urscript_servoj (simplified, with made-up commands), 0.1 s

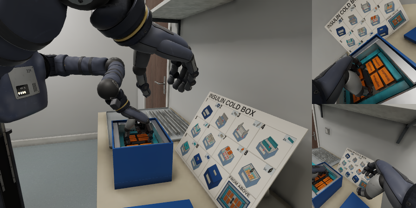R joints 94 35 -45 34 101 -89 -29, 685 -310 370, -5 47 -88, 78 57 26, 44, tips 15 17 124, 21 76 125, 4 76 125, -13 76 121, -27 79 109. L joints 90 7 -99 86 55 -89 104, 579 -28 106, 0 -1 -100, -93 -37 1, 42, tips 15 -8 124, 14 -86 125, 6 -44 74, -10 -41 64, -22 -40 58. Torso joints 710. Base. Camera 723 -670 435, -12 95 -27, 99 13 2
right: servoj([1.6330, 0.6178, -0.7892, 0.5913, 1.7655, -1.5502, -0.5025])
right: rq_move(139)
right: set_thumb([0.015, 0.017, 0.124])
right: set_index([0.021, 0.076, 0.125])
right: set_middle([0.004, 0.076, 0.125])
right: set_ring([-0.013, 0.076, 0.121])
right: set_little([-0.027, 0.079, 0.109])
left: servoj([1.5739, 0.1250, -1.7255, 1.5085, 0.9559, -1.5549, 1.8154])
left: rq_move(143)
left: set_thumb([0.015, -0.008, 0.124])
left: set_index([0.014, -0.086, 0.125])
left: set_middle([0.006, -0.044, 0.074])
left: set_ring([-0.010, -0.041, 0.064])
left: set_little([-0.022, -0.040, 0.058])
set_torso([0.710])
set_base([0.000, 0.000, 0.0000])

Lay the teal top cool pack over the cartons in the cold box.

right: servoj([1.6368, 0.6165, -0.7899, 0.5901, 1.7645, -1.5517, -0.5005])
right: rq_move(140)
right: set_thumb([0.015, 0.018, 0.124])
right: set_ring([-0.012, 0.077, 0.121])
left: servoj([1.6438, 0.1637, -1.7100, 1.5428, 1.0147, -1.5554, 1.7671])
left: rq_move(127)
left: set_thumb([0.015, -0.004, 0.124])
left: set_index([0.014, -0.091, 0.125])
left: set_middle([0.006, -0.043, 0.074])
left: set_ring([-0.010, -0.041, 0.066])
left: set_little([-0.021, -0.040, 0.059])
set_torso([0.709])
set_base([0.000, 0.000, 0.0001])
